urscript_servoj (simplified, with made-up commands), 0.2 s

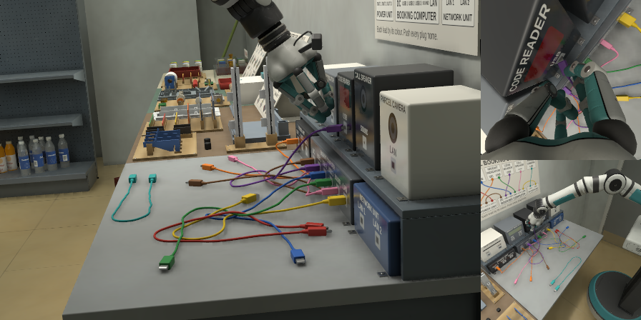R joints -32 59 60 -31 40 -106, 783 351 171, 51 -7 -85, -79 36 -50, 42, tips 0 28 100, 22 -9 147, 31 1 152, -17 23 147, -23 -7 147. Torso joints 710. Base. Camera 565 -905 379, 4 97 -23, 100 -6 -7
servoj([-0.5543, 1.0270, 1.0404, -0.5331, 0.7066, -1.8546])
rq_move(187)
set_thumb([0.000, 0.028, 0.100])
set_index([0.022, -0.009, 0.147])
set_middle([0.031, 0.001, 0.152])
set_ring([-0.017, 0.023, 0.147])
set_little([-0.023, -0.007, 0.147])
set_torso([0.710])
set_base([0.000, 0.000, 0.0000])

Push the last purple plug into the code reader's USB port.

servoj([-0.5581, 1.1342, 0.8244, -0.4362, 0.9309, -1.9253])
set_index([0.023, -0.007, 0.147])
set_middle([0.031, 0.000, 0.151])
set_base([0.000, 0.000, 0.0001])
